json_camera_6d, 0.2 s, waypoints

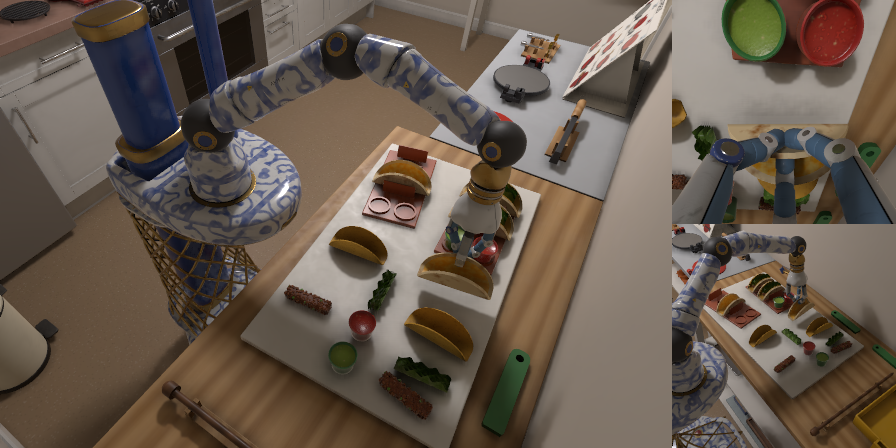R 249 62 864, -7 76 65, 57 57 -60, 2, tips 0 -6 147, 6 4 146, -11 8 147. Base. Camera 785, 1 -67 -74
{"arm": {"position": [0.249, 0.062, 0.864], "rotation": [0.822, -0.329, 0.464, 0.566, 0.567, -0.599], "gripper": 0.002, "thumb": [0.000, -0.006, 0.147], "index": [0.006, 0.004, 0.146], "middle": [-0.011, 0.008, 0.147]}, "base": [0.000, 0.000, 0.000]}

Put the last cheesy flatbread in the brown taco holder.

{"arm": {"position": [0.239, -0.043, 0.887], "rotation": [0.819, -0.326, 0.473, 0.569, 0.567, -0.595], "gripper": 0.000, "thumb": [0.000, 0.001, 0.143], "index": [-0.003, -0.002, 0.140], "middle": [-0.001, 0.000, 0.141]}, "base": [0.000, 0.000, 0.000]}
